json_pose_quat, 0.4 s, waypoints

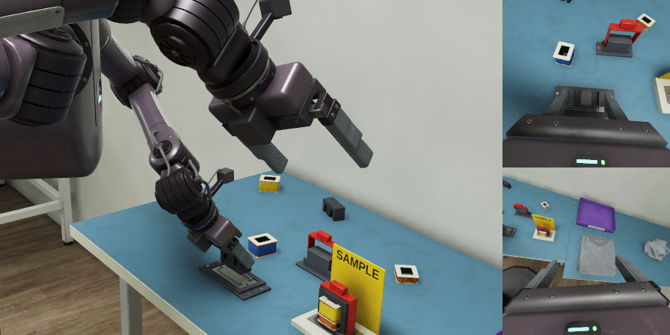R 380 -354 442, 66 18 -73, 57 -75 33, 110. L 374 157 58, 55 30 -78, 48 -88 0, 64. Base. Camera 180 -1070 709, 16 92 -35, 99 -17 3
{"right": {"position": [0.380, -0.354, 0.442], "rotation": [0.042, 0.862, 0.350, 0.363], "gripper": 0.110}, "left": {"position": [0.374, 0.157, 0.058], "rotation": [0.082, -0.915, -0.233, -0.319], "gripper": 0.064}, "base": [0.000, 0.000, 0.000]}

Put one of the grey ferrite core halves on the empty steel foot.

{"right": {"rotation": [0.042, 0.862, 0.351, 0.364]}, "left": {"position": [0.372, 0.158, 0.054], "rotation": [0.081, -0.916, -0.233, -0.317], "gripper": 0.055}}
